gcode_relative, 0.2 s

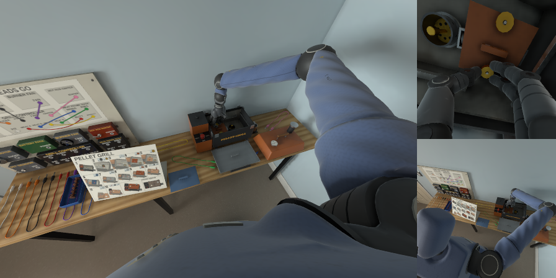R 856 -279 66, 5 1 -100, -29 96 0, 14, tips 0 -21 176, 15 15 177, -15 16 178. Base. Head -14 52. Camera 132 -25 852, 60 -15 -79, -25 -97 0

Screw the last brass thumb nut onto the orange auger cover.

G91 G1 X0.0 Y0.0 Z0.0 A0.5 B-0.1 C-7.7 S0.0
